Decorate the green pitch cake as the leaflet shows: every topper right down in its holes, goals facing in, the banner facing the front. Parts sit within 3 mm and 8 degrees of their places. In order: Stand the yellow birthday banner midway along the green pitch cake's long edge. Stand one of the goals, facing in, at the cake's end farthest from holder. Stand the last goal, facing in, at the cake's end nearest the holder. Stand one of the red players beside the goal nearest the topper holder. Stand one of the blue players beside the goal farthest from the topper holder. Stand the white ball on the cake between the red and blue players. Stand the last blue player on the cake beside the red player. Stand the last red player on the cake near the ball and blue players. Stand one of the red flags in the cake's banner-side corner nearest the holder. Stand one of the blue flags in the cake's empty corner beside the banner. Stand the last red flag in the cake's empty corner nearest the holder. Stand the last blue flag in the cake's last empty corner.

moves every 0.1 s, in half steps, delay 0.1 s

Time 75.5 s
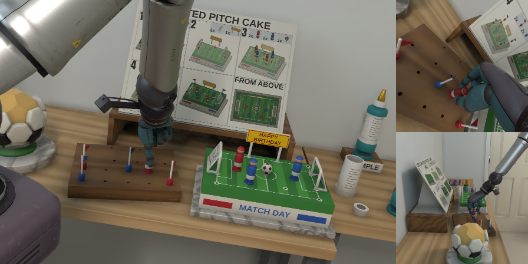C523 R489617474514599502486500599005t515533625i516561626m506544569r490540560l479539554e492494395

R502430499m500500497r500501497l500501498
R505400497500502500500
R515382494500504500500m500500497l500501498
R528374489500508500500m500500497r499501499
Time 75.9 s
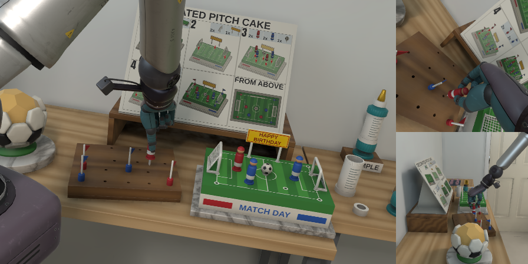C523 R490603474514599502486500599005t515533625i516561626m506544565r490541557l479541552e485485389

R551384485500508500500
R578402479501510502500e478466441
R600430473501508502500m500501499r500501499l500501499e505488449
R617458468501510502500e528506456
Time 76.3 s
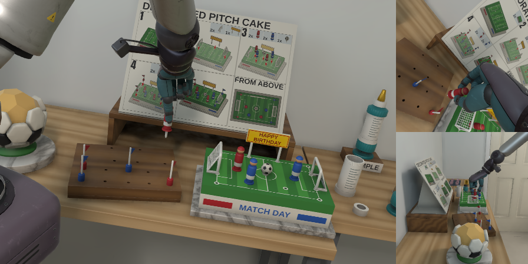C523 R503585471513599502492499600005t515533625i516561626m506545563r490542556l478541551e480478378

R625480466502508499500e544520464
R630492465502508499500
R629498464502508499500
R629498464502510499500
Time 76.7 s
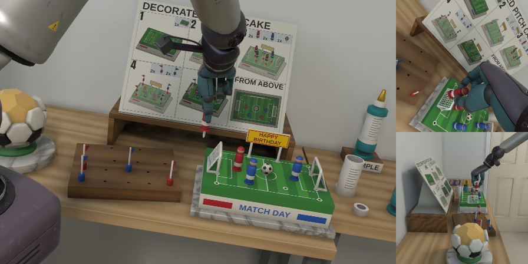C523 R525584465514599502497498600006t515533625i516561626m506545563r490542556l478542550e488482372

R629500464502510499500
R630502465502510499500
R630508465502508499500
R628516466502508499500
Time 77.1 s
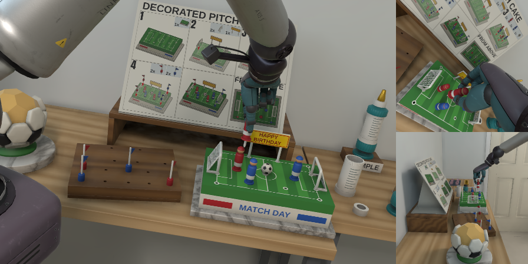C523 R547585460514599502502497600006t515533625i516561626m506545563r490542556l478542550e497488369

R617532468502508499500
R601556471502508499500
R573572479502506499500
R540578489500504500500
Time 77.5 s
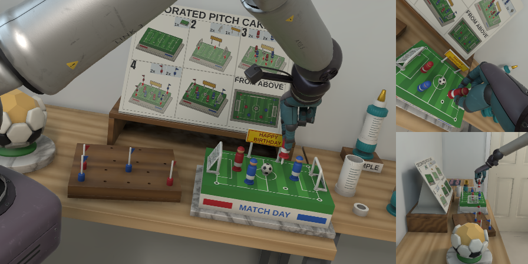C523 R563594456514599502506497600006t515533625i516561626m506545563r490542556l478542550e507499368

R515562494
R501536497
hold
R497502499t502511497r500501500
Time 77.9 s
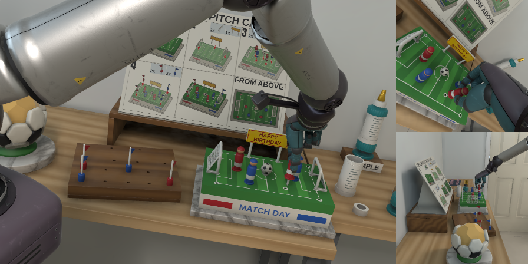C523 R564600456514599502507497600006t515533625i516561626m506545563r490542556l478542550e510504369

hold
hold
hold
hold
